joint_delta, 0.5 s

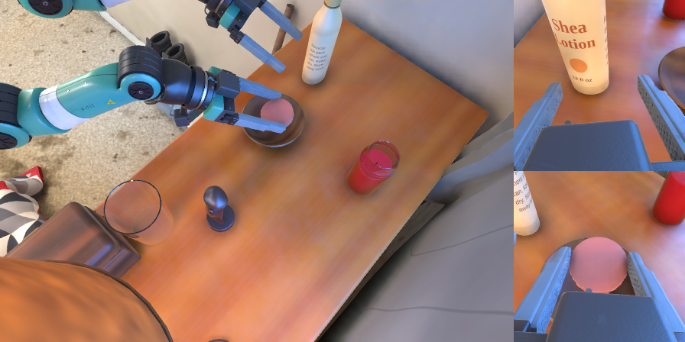R joints -54 7 103 -6 -52 7, 319 200 64, 57 63 -52, 74 -67 0, 59. L joints 58 -40 137 46 -52 -54, 241 323 65, 84 27 -46, 31 -95 0, 80. Torso joints 581. Base. Camera 522 -81 600, -25 29 -92, 73 68 1

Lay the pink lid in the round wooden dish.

R497494501501495502494 L500500500501501499500
